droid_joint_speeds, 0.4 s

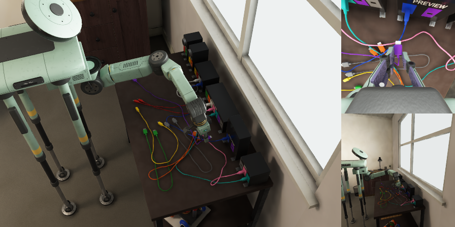R joints 11 105 88 77 88 96 87, 657 -450 95, 21 2 -98, 10 -99 0, 19. Torso joints 541. Base. Camera 218 -1357 1483, 19 61 -77, 95 -32 -3

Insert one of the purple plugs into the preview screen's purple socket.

[0.54, -0.14, 0.15, -1.02, 0.13, -0.14, 0.76, 1.00, 0.000, 0.000, 0.000, 0.000]
